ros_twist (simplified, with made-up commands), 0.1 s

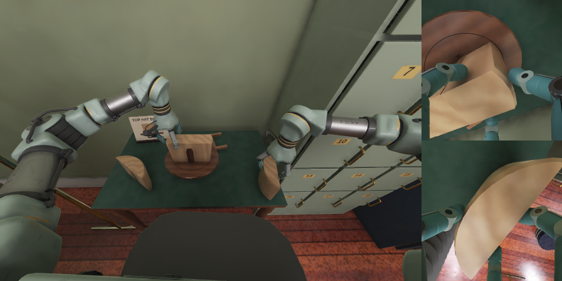R 444 -236 127, 0 0 -100, -14 -99 0, 63, tips 0 -43 147, 31 22 146, -30 22 146. L 527 187 185, 0 -2 -100, -7 100 -2, 58, tips 0 30 146, 34 -20 147, -36 -20 147. Base. Camera 109 2 616, 70 3 -71, 4 -100 0

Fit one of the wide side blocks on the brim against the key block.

right_twist: {linear: {x: 0.013, y: 0.062, z: 0.127}, angular: {x: 0.01, y: -0.01, z: 0.67}}
right_gripper: {position: 0.047}
right_thumb: {thumb_x: 0.000, thumb_y: 0.000, thumb_z: 0.000}
right_index: {index_x: 0.000, index_y: 0.000, index_z: 0.000}
right_middle: {middle_x: 0.000, middle_y: 0.000, middle_z: 0.000}
left_twist: {linear: {x: -0.032, y: 0.061, z: 0.102}, angular: {x: 0.00, y: 0.00, z: 0.00}}
left_gripper: {position: 0.064}
left_thumb: {thumb_x: 0.000, thumb_y: 0.016, thumb_z: 0.000}
left_index: {index_x: 0.010, index_y: -0.003, index_z: 0.001}
left_middle: {middle_x: -0.017, middle_y: -0.004, middle_z: 0.001}
cmd_vel: {linear: {x: 0.000, y: 0.000}, angular: {z: 0.00}}
